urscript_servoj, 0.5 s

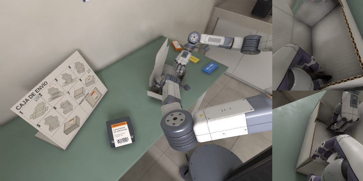R joints 49 17 -51 61 85 -77 -76, 568 -50 55, -1 8 -100, -20 98 8, 24, tips 15 26 124, 24 68 125, 6 62 124, -10 41 66, -21 39 59. L joints 54 47 -84 96 43 -37 11, 560 167 31, 19 13 -97, -65 76 -2, 0, tips 14 -36 123, 22 -48 123, 5 -48 122, -10 -44 54, -22 -42 50. Torso joints 813. Base. Camera 185 711 764, 49 -45 -75, -68 -73 0
servoj([0.8547, 0.3015, -0.8825, 1.0662, 1.4816, -1.3424, -1.3317]) # right
rq_move(192) # right
set_thumb([0.015, 0.026, 0.124]) # right
set_index([0.024, 0.068, 0.125]) # right
set_middle([0.006, 0.062, 0.124]) # right
set_ring([-0.010, 0.041, 0.066]) # right
set_little([-0.021, 0.039, 0.059]) # right
servoj([0.9482, 0.8163, -1.4626, 1.6787, 0.7452, -0.6401, 0.1926]) # left
rq_move(255) # left
set_thumb([0.014, -0.036, 0.123]) # left
set_index([0.022, -0.048, 0.123]) # left
set_middle([0.005, -0.048, 0.122]) # left
set_ring([-0.010, -0.044, 0.054]) # left
set_little([-0.022, -0.042, 0.050]) # left
set_torso([0.813])
set_base([0.000, 0.000, 0.0000])

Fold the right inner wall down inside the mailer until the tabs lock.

servoj([0.8545, 0.2749, -0.8674, 0.9653, 1.5051, -1.3376, -1.4087]) # right
rq_move(190) # right
set_index([0.024, 0.067, 0.126]) # right
set_middle([0.006, 0.064, 0.123]) # right
set_ring([-0.010, 0.040, 0.066]) # right
servoj([0.9287, 0.7935, -1.4870, 1.6054, 0.7788, -0.5961, 0.1608]) # left
set_thumb([0.019, -0.071, 0.106]) # left
set_index([0.019, -0.036, 0.117]) # left
set_middle([0.005, -0.033, 0.114]) # left
set_ring([-0.010, -0.044, 0.055]) # left
set_little([-0.022, -0.042, 0.051]) # left
set_torso([0.811])
set_base([0.000, 0.000, -0.0003])
